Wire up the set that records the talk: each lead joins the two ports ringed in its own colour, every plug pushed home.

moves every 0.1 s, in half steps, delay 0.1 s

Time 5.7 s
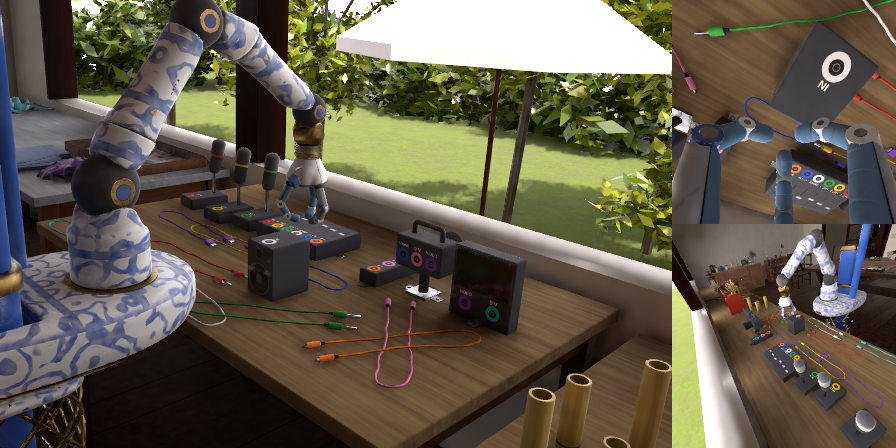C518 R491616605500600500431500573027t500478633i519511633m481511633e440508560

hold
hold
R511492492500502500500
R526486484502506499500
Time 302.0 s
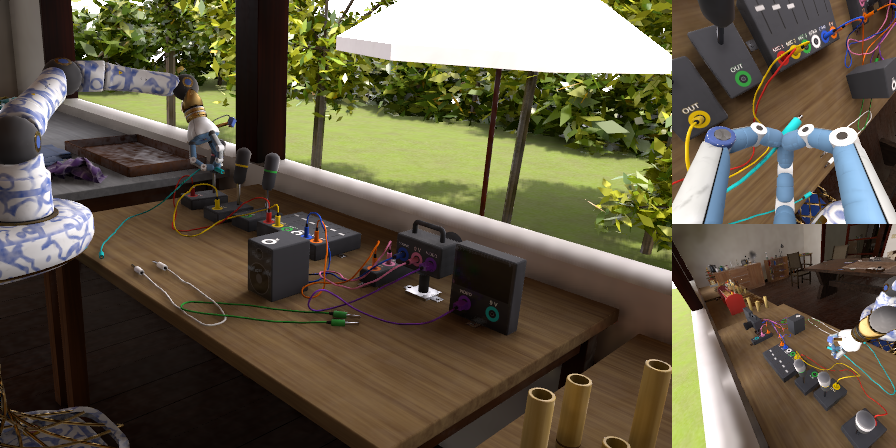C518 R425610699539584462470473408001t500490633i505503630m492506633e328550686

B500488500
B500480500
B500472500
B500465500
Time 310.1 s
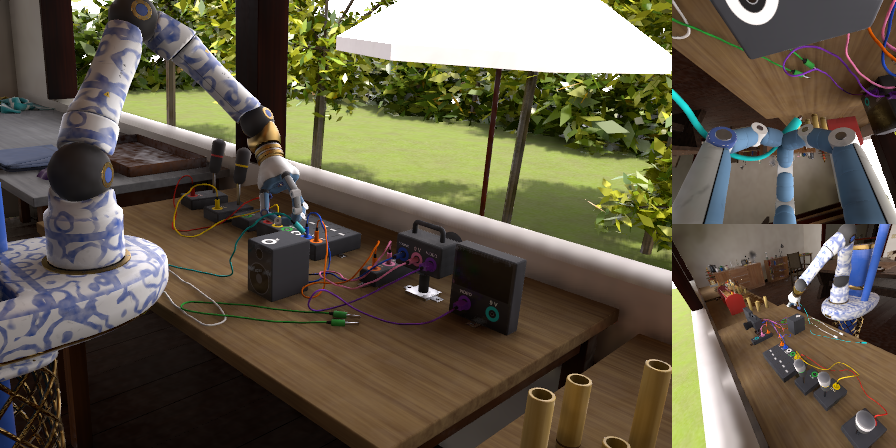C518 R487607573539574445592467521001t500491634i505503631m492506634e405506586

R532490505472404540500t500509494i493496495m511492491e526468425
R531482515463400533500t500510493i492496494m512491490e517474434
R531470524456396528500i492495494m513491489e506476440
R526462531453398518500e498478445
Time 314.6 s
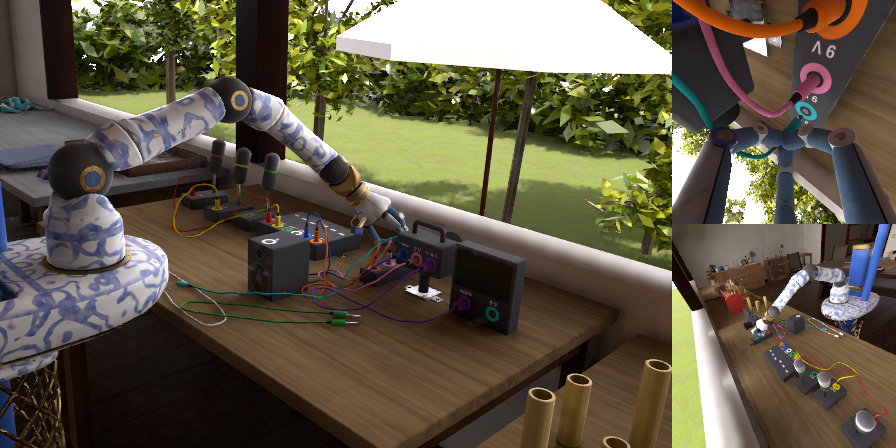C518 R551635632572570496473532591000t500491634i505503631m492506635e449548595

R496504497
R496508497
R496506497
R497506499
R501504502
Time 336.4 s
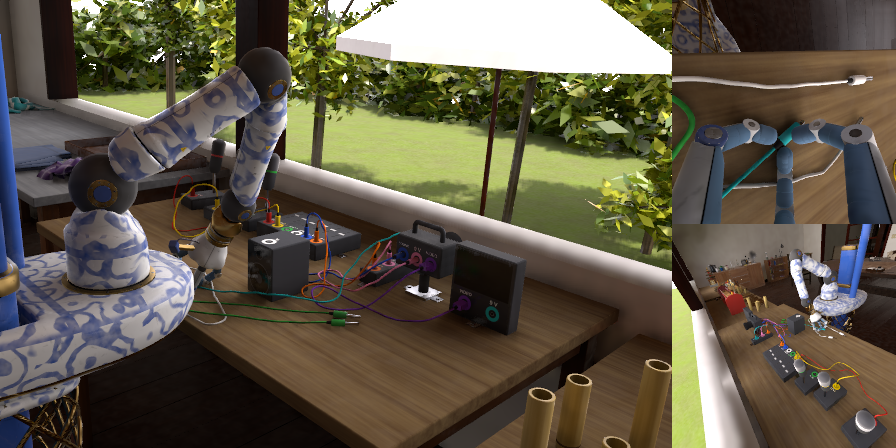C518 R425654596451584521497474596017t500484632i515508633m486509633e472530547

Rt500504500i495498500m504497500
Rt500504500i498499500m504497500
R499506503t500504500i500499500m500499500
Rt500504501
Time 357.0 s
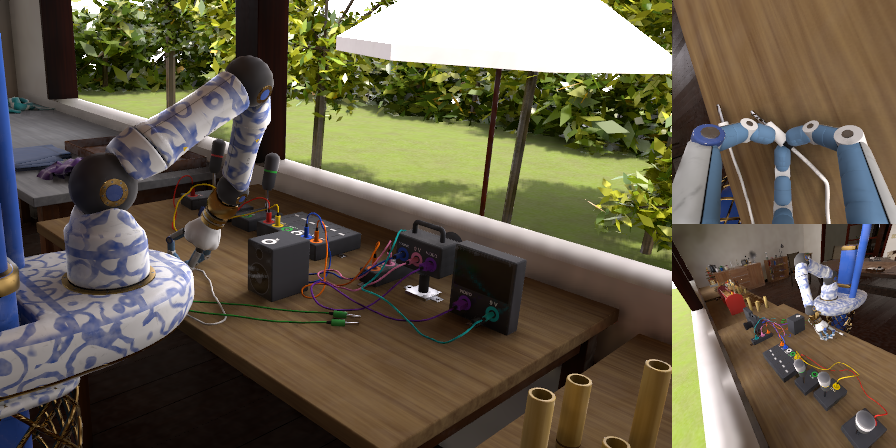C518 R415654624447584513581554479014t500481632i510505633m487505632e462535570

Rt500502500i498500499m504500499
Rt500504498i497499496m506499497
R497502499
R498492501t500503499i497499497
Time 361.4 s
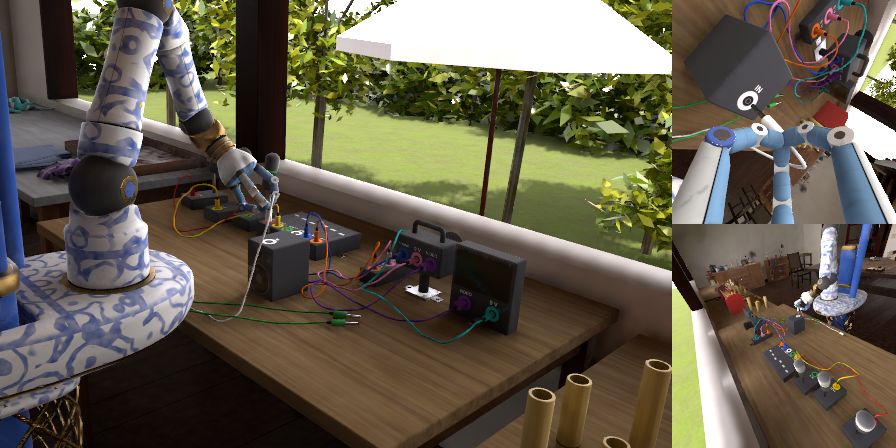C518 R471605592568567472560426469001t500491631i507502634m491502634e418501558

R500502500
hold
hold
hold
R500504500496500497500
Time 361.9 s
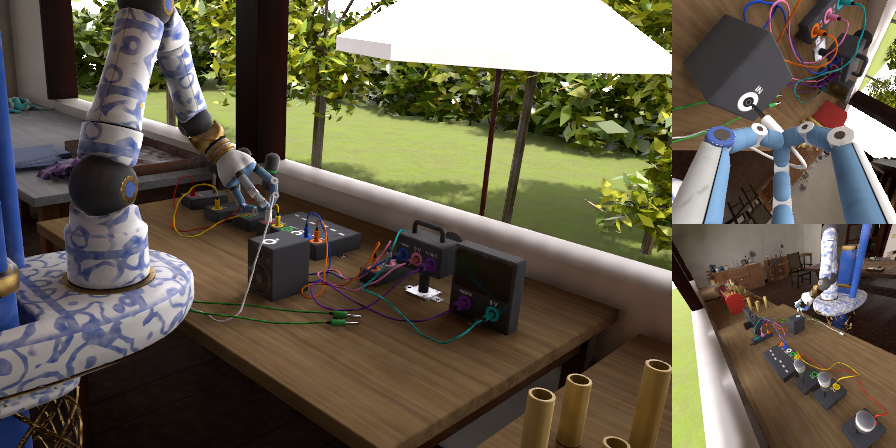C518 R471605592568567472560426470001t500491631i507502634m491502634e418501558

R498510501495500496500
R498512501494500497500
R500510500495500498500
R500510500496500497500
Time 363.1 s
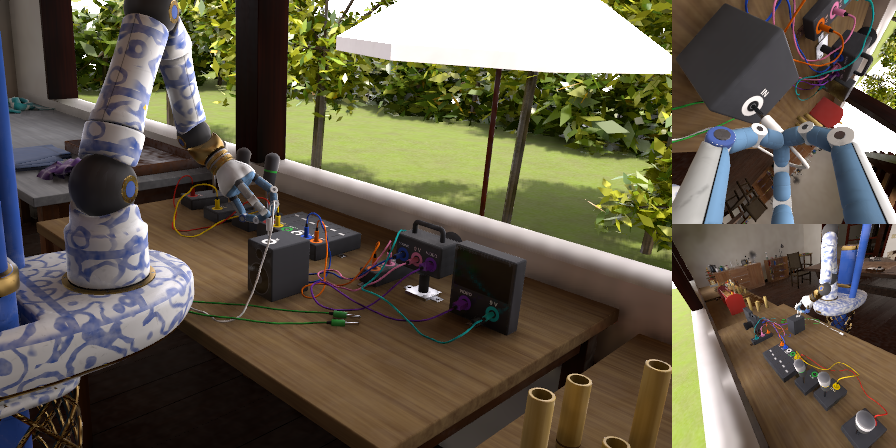C518 R472610592571563468557422474001t500491631i507502634m491502634e419505565

R499510503
R500506500
hold
hold
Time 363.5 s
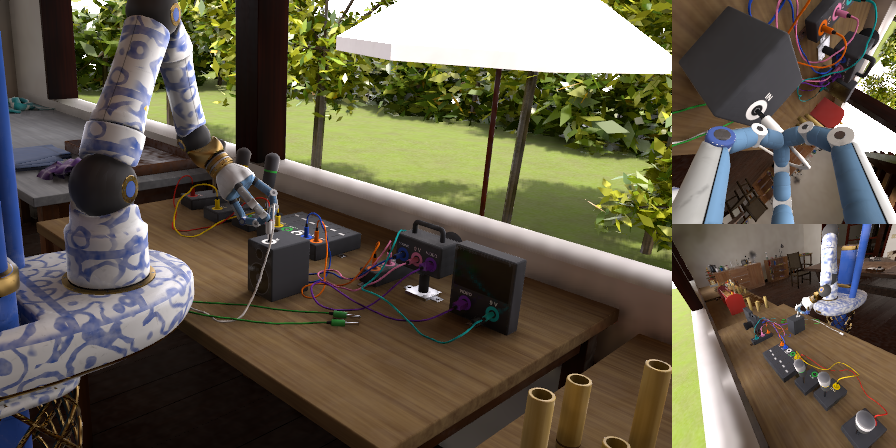C518 R471611592571563468557422474001t500491631i507502634m491502634e419505566

hold
hold
hold
hold
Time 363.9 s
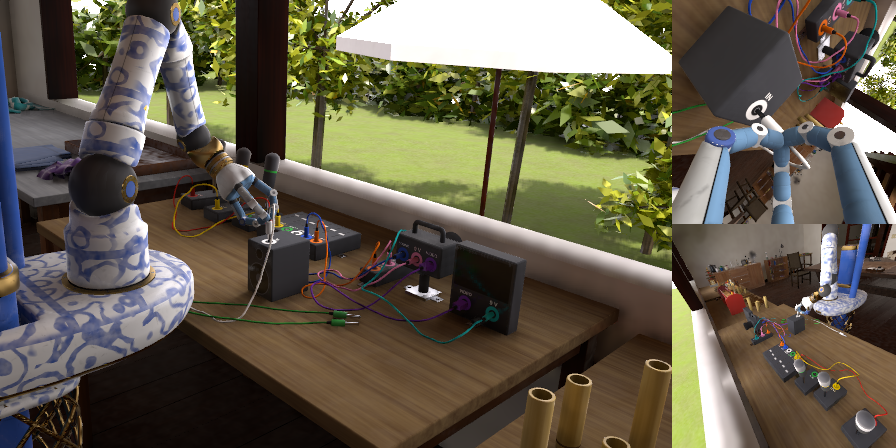C518 R471611592571563468557422474001t500491631i507502634m491502634e419505566

hold
R500502500503500505500
R502504499507500512500
R504504498509500520500
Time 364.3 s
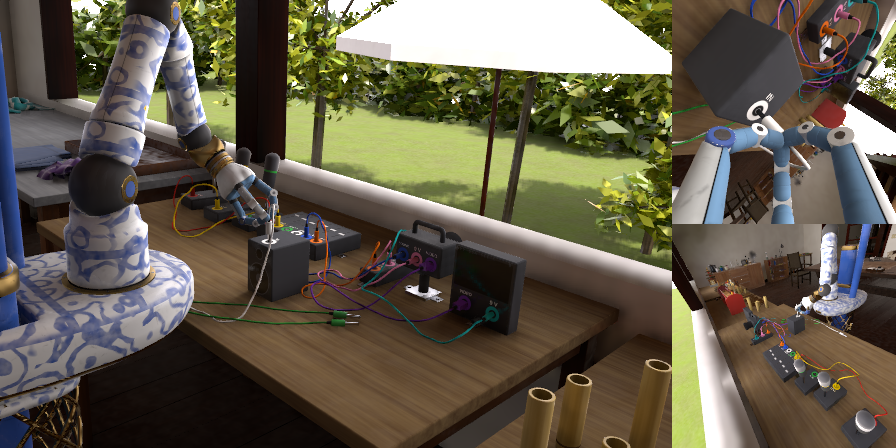C518 R471612592568567469560425472001t500492631i507502634m491502634e420504564

R504504498511500524500
R504504498511500526500i485493489
R502504499511500526500
R503502501512500523500
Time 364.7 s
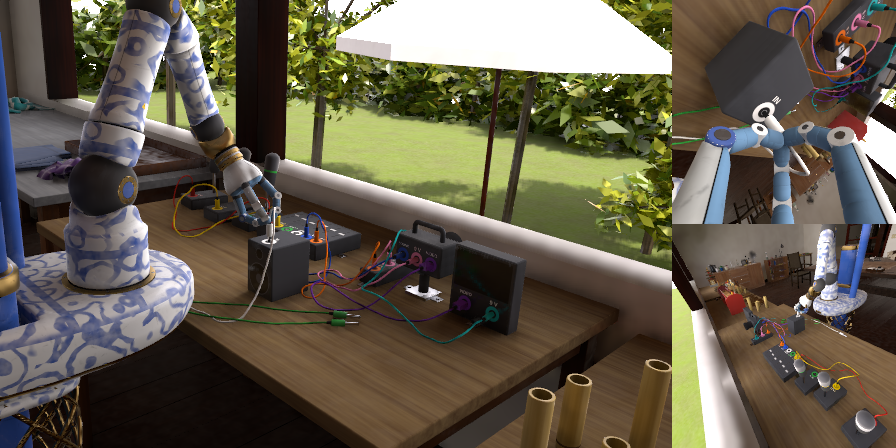C518 R472613592554580475573440467001t500491631i507502634m491502634e422501557

R503504501509500518500
R502510499507500512500
R500518500
R499524498
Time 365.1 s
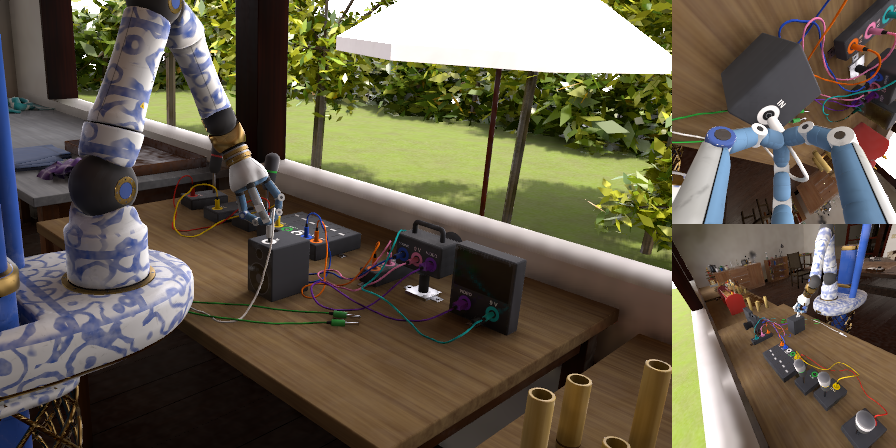C518 R472614592547586479578449464001t500492631i507502634m491502634e423500554

R502530499499500503500
R502530499
R501530497
R501534497
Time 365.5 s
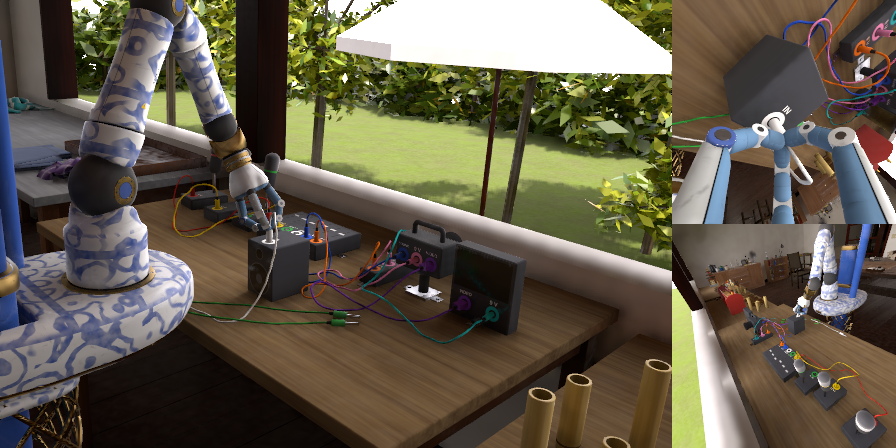C518 R471617592546586480578450464002t500493629i508504633m490504633e424501556

R503538496
R504538498
R504500503500500500500
Rt500500501i486490494m514492495
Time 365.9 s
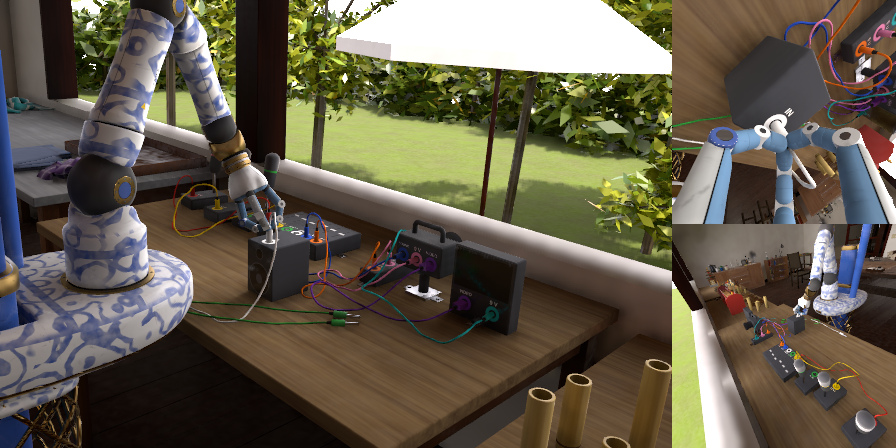C518 R471617592546586480578450464002t500493629i507504633m490504633e424501556

Rt500502499m514493492
Rt500504498i486492491m515494491
R500508500t500504497i485492489m516494490
hold
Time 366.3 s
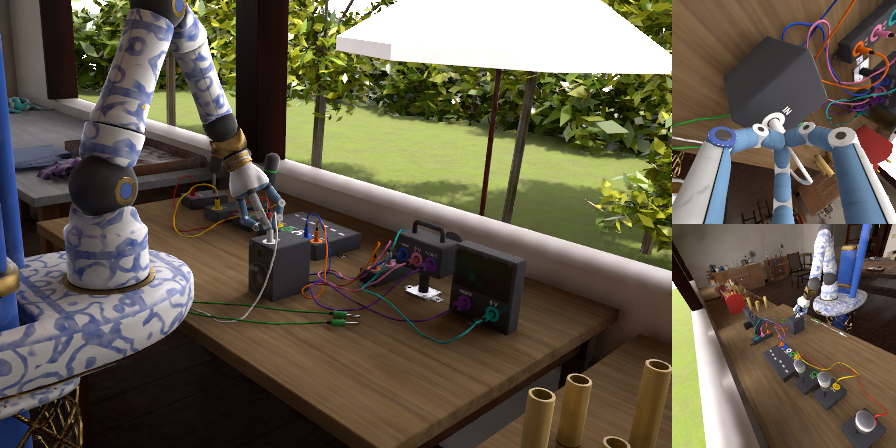C518 R472617593546586480578450464002t500493630i507504634m490503634e424501556

R500506500
R497504499
R497502499
R497500499m515493489
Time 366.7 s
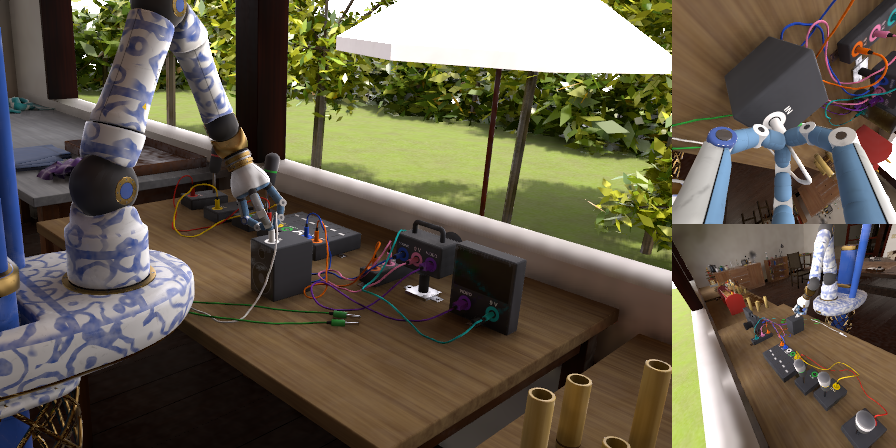C518 R473617593546586480578450464001t500493630i508504634m491504634e424501556

R498500501
Rt500504497
R497504499
R497506499
R496506500
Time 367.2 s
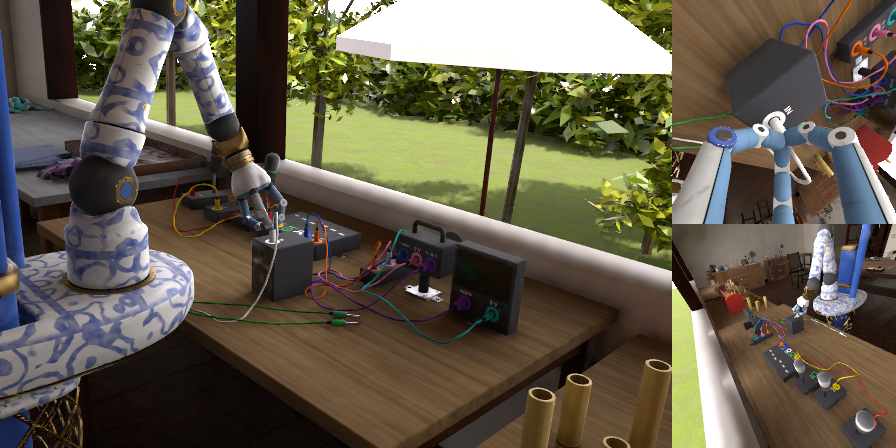C518 R473617592546586480578450464001t500493630i508503634m491503634e424501556

hold
hold
R494506501i484491488
hold
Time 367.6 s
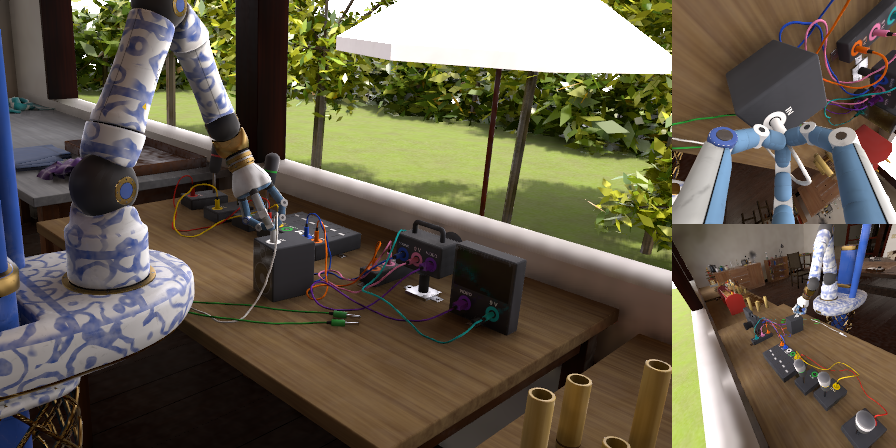C518 R473617592546586480578450464001t500493630i508504635m491504634e424501556

hold
hold
hold
hold
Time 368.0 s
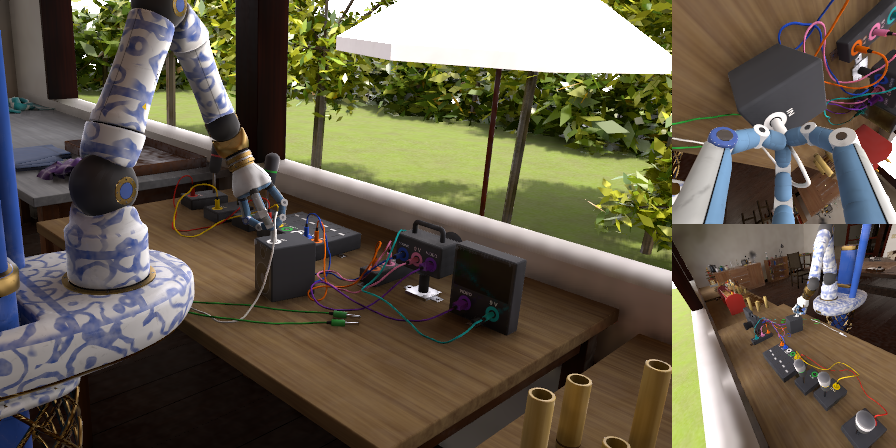C518 R473617592546586480578449464002t500494630i508505635m491504635e424501556

hold
hold
hold
hold
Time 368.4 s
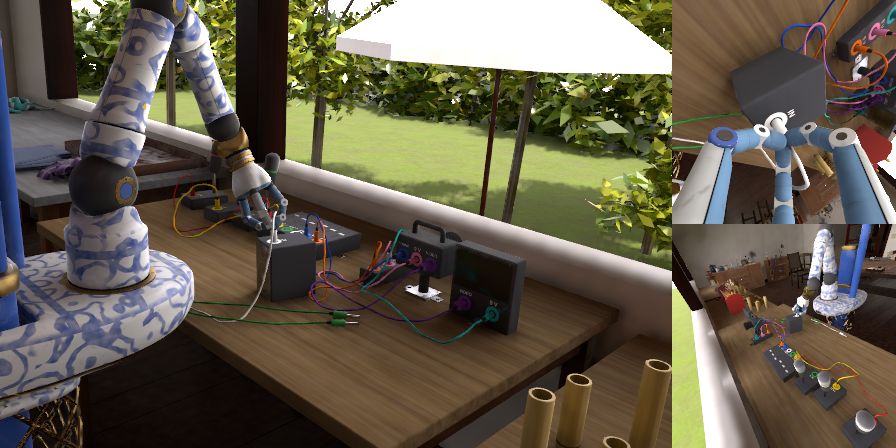C518 R473617592546586480578449464002t500494630i508505635m490505635e424501556

hold
hold
hold
hold
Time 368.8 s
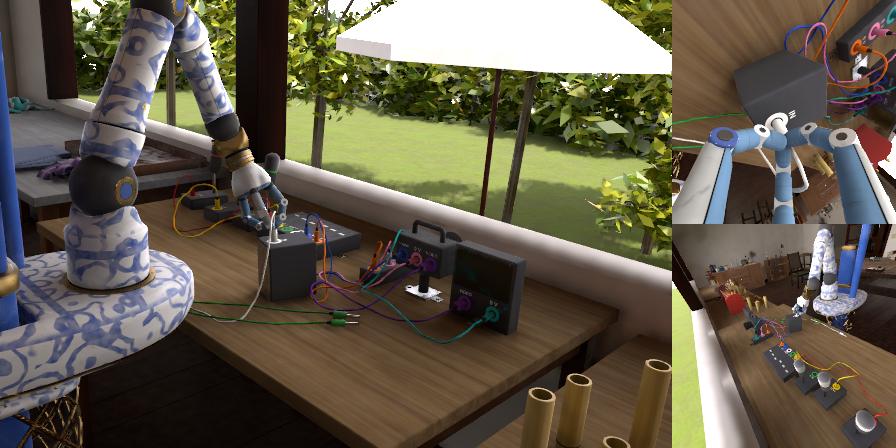C518 R473617592546586480578449464002t500494630i507506635m490505635e424501556

hold
hold
hold
hold
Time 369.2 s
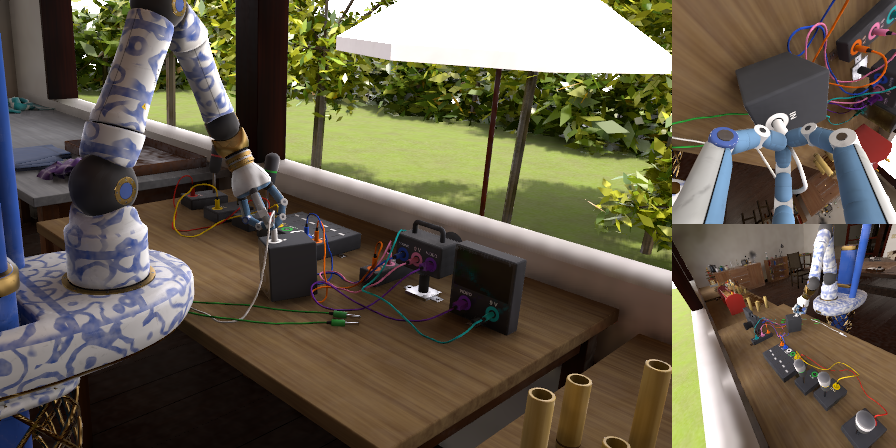C518 R473616592546586480578449464002t500494630i507506635m490505635e424501556

hold
hold
hold
R496506505t500502499i486490489m516492489
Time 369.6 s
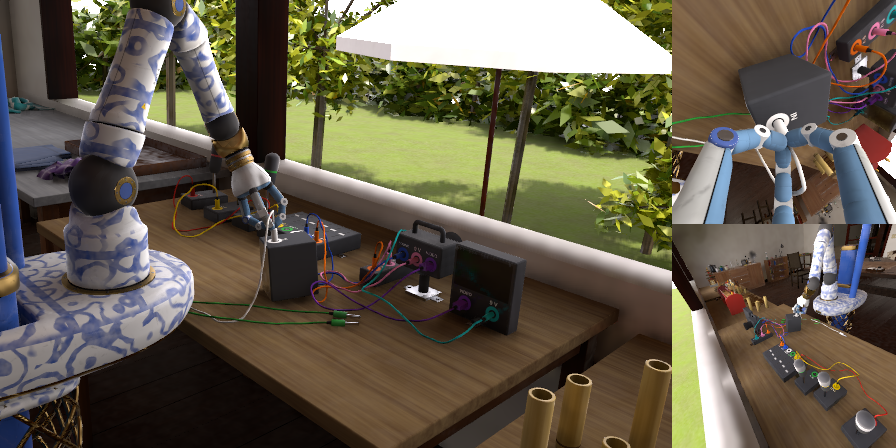C518 R473616592546586480578449463002t500494629i507506635m489505635e424501555

R497500504t500500499i487491491m514493491
R499496503t500499500i489492492m512495492
R499492503t500499500i490493493m511495493
Rt500499500m511496493
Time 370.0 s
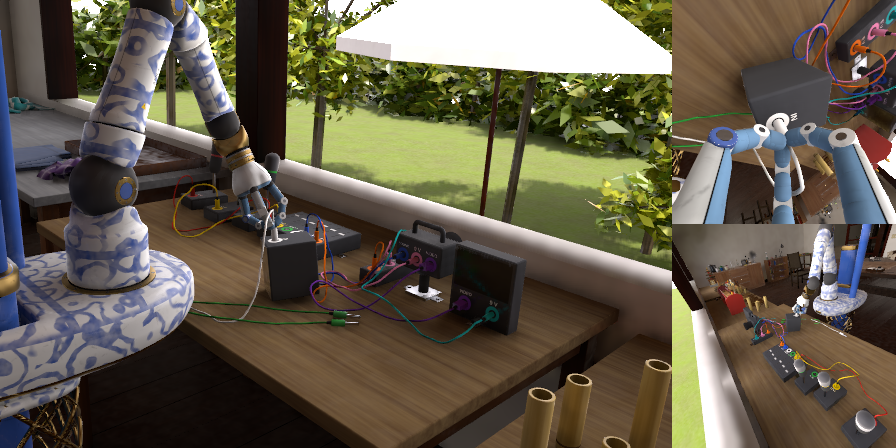C518 R473616592546586480578450464002t500493630i507505635m490503635e424501555

Ri491495494m510497494
Rt500500501
Rm509498494
hold
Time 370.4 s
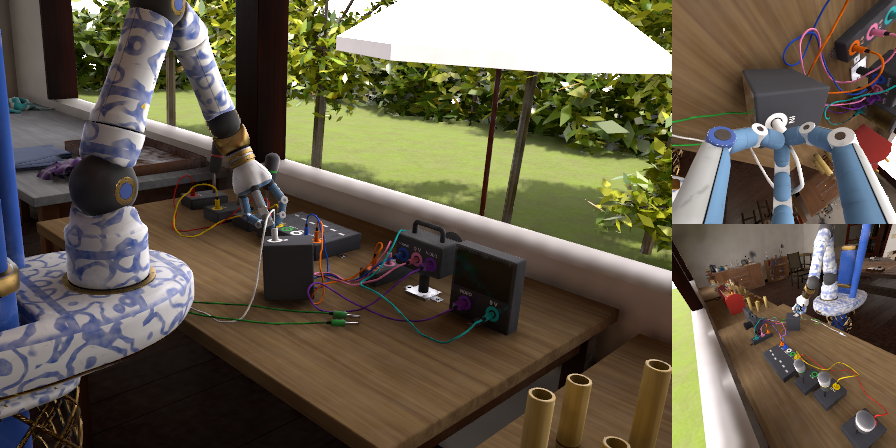C518 R473615592546587480578450464003t500492631i508504636m489503636e424501555

hold
hold
hold
hold
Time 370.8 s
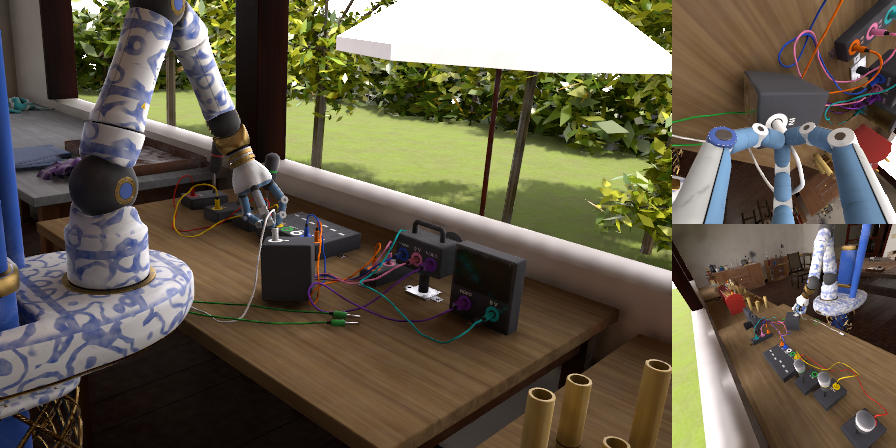C518 R473615592546586480578450464003t500492631i507504636m489504636e424500554

Ri492495494
R496500502
hold
hold
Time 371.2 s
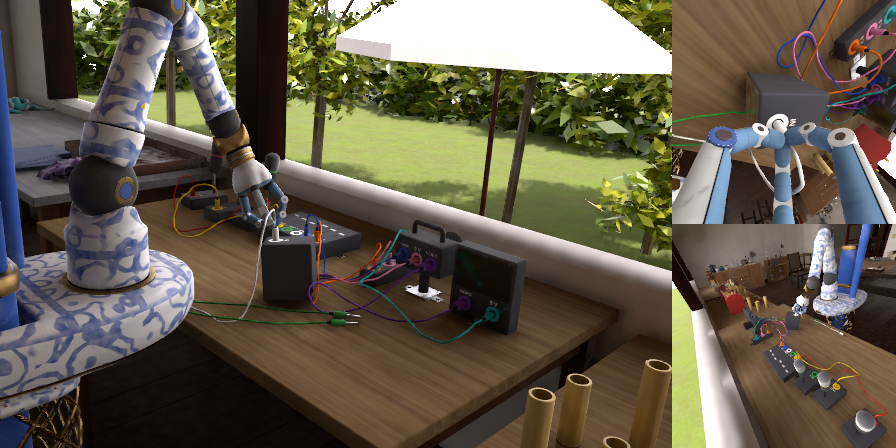C518 R473615592546586480578450464003t500492631i507505636m489504636e424500554

hold
Rm510496494
hold
hold
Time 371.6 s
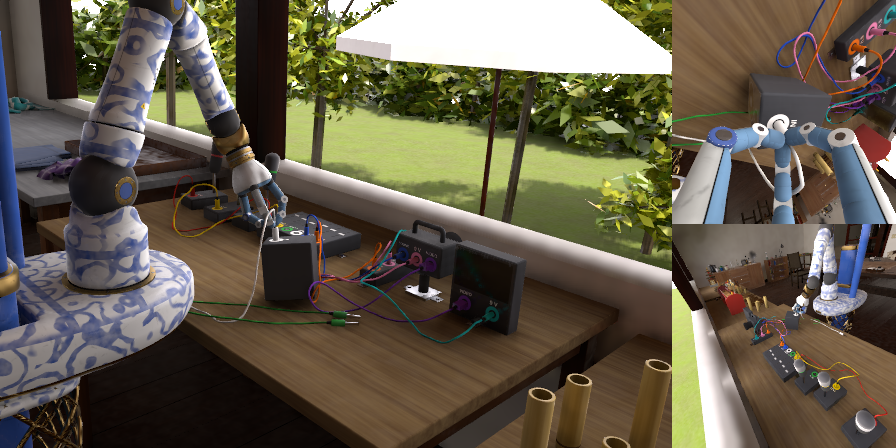C518 R473615592546586480578450464004t500492631i507505636m489505636e424500554

hold
hold
hold
hold
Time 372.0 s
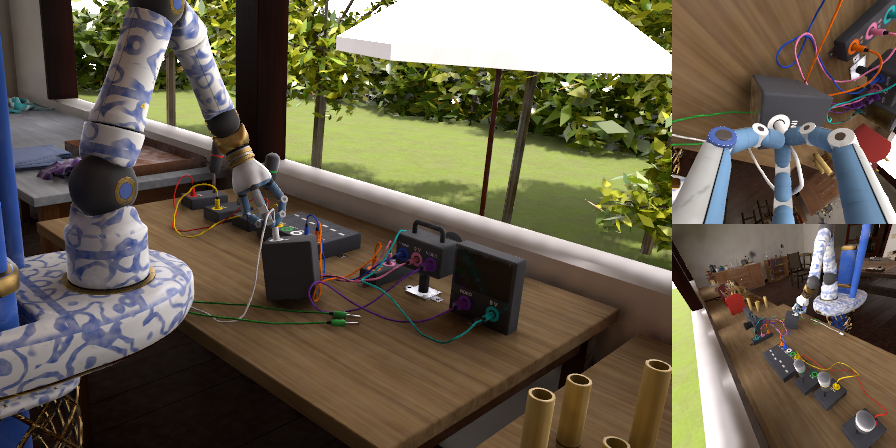C518 R473615592546586480578450464004t500492631i507505636m489505636e424500554

hold
hold
hold
hold
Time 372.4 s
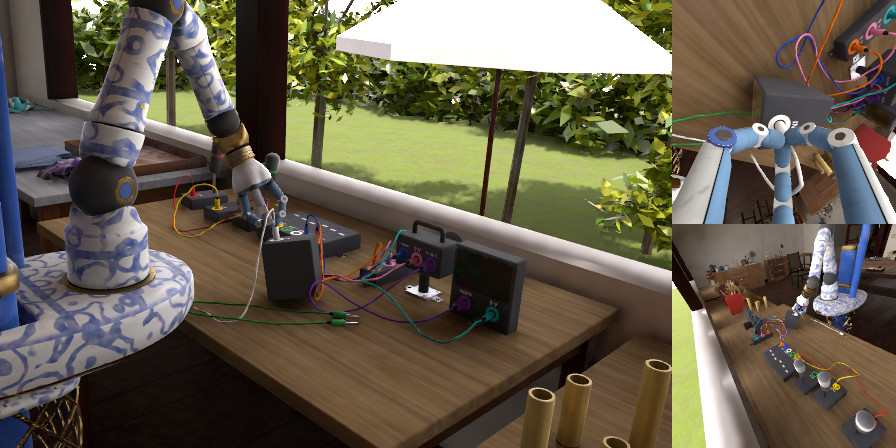C518 R473615592546586480578450464004t500492631i507505636m489505636e424500554

hold
hold
hold
hold
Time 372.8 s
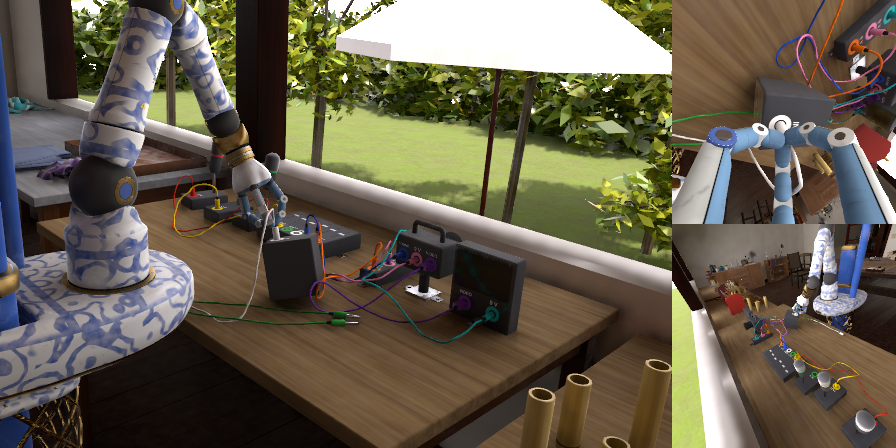C518 R473615592546586480578450464004t500492632i508504636m489505636e424500554

hold
hold
hold
hold
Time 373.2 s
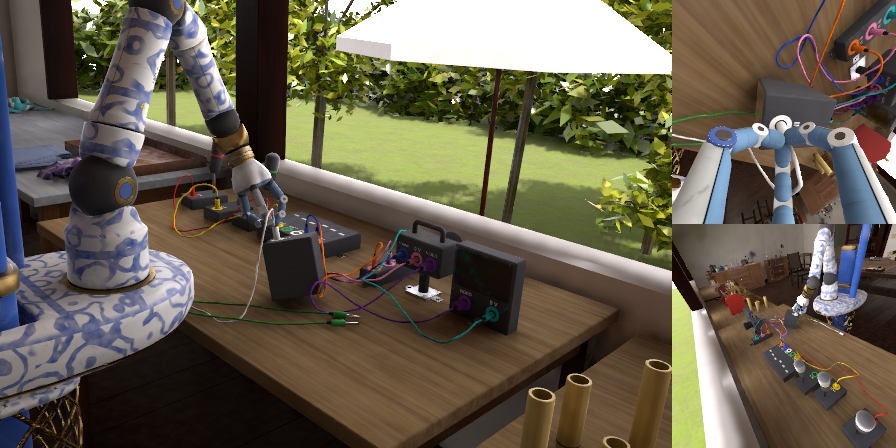C518 R473615592546586480578450464004t500492632i508504636m489505636e424500554

hold
hold
hold
hold
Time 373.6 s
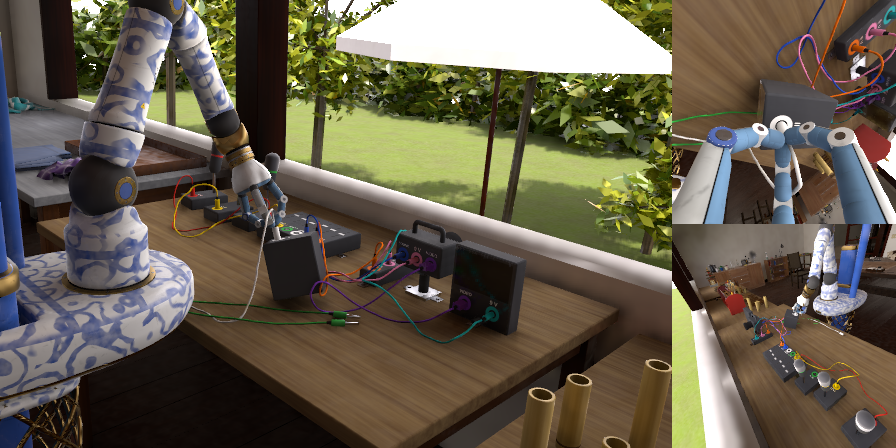C518 R473615592546586480578450464004t500492632i508504636m489505636e424500554

hold
hold
hold
hold
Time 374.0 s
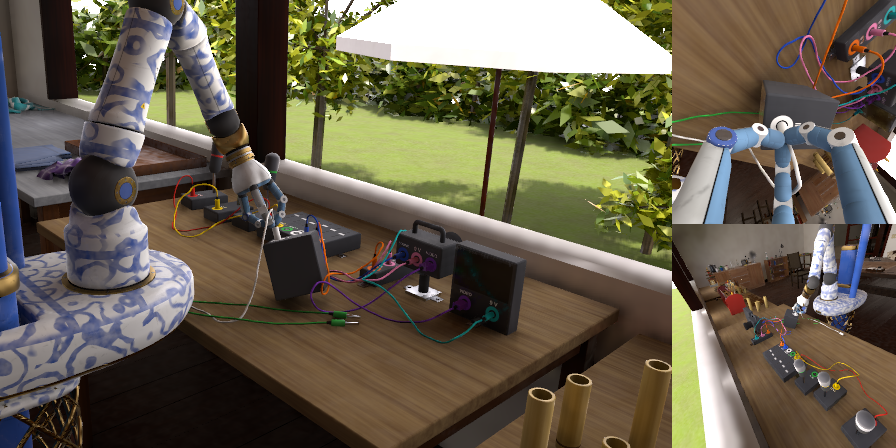C518 R473615592546586480578450464004t500492632i508503636m489505636e424500554

hold
hold
hold
hold
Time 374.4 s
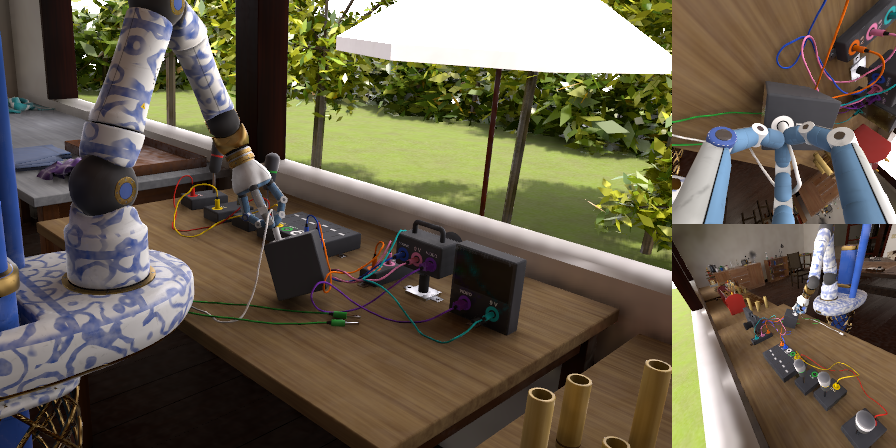C518 R473615592546586480578450464004t500492632i508503636m489505636e424500554

hold
hold
hold
hold
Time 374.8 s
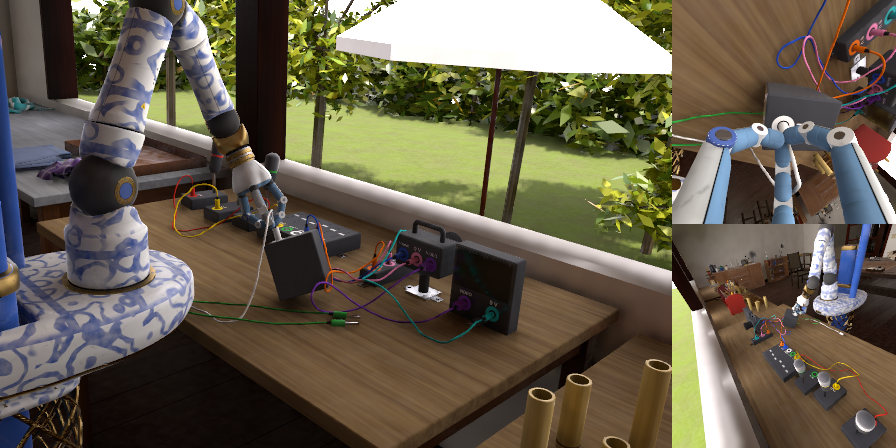C518 R473615592546586480578450464003t500492632i508503636m489505636e424500554

hold
hold
hold
hold
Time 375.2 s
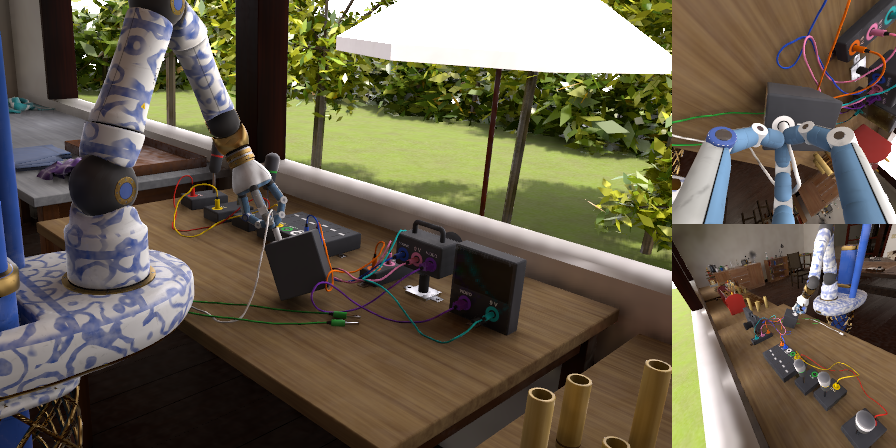C518 R473615592546586480578450464003t500491632i508503636m489505636e424500554

hold
Ri491497494
hold
hold
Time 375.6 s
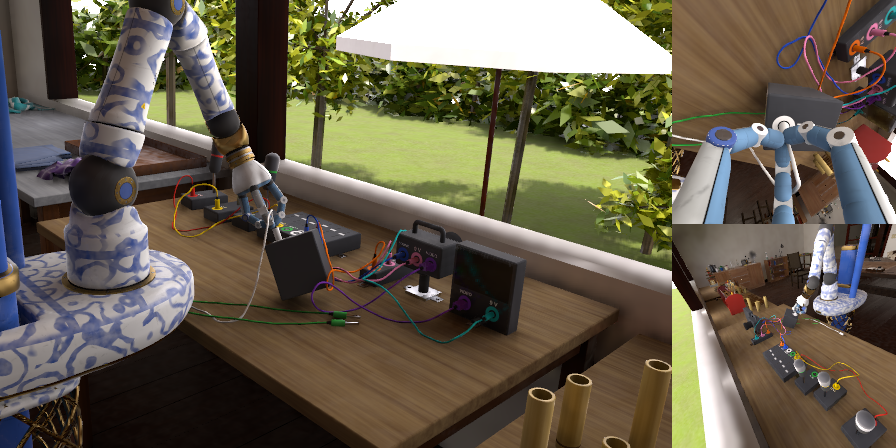C518 R473615592546586480578450464003t500491632i508502636m489505637e424500554

hold
hold
hold
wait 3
R504498495502500504500t500501499i490497494m510495493
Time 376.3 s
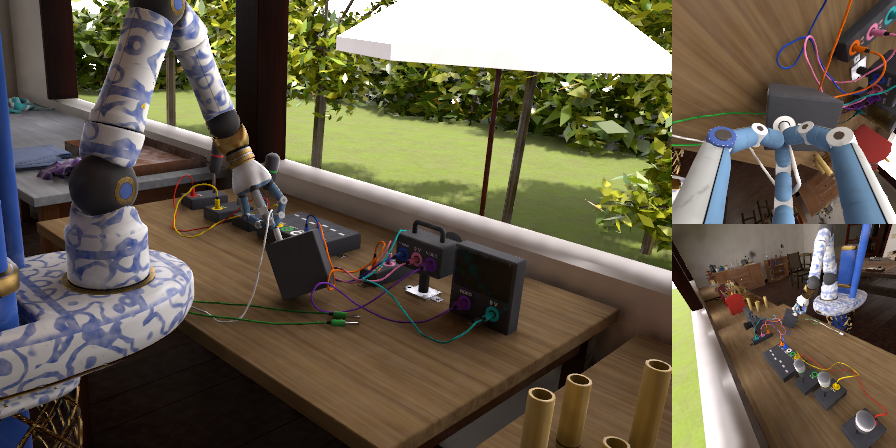C518 R473615592546586480578450464003t500491632i507502636m490505637e424500554

R512496489506500508500t500504497i488494491m511494491
R518494483511500512500t500507495i485493488m513493489
R522494481512500514500
R524496481512500514500i486493488
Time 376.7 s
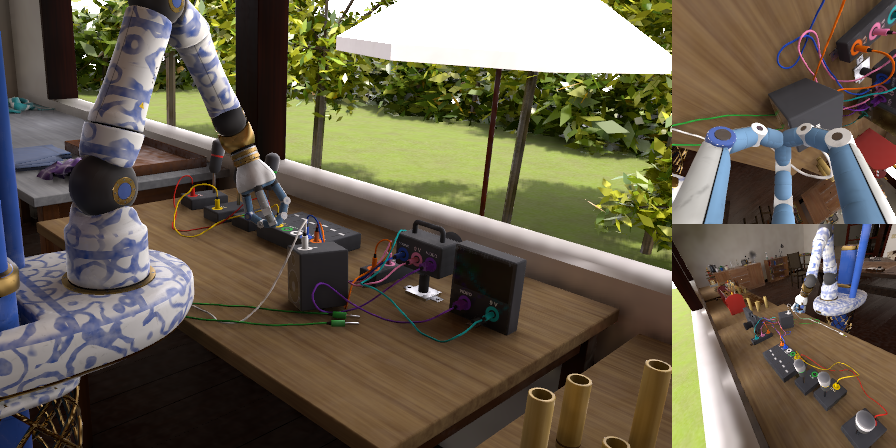C518 R476614590540591485582458461000t500491632i505502634m494502633e425499549

R524496481512500514500t500503498i492497493m508497494
R521496480512500514500t500501499i497499496m504499497
R521498480512500514500
R522500481512500514500m503499497
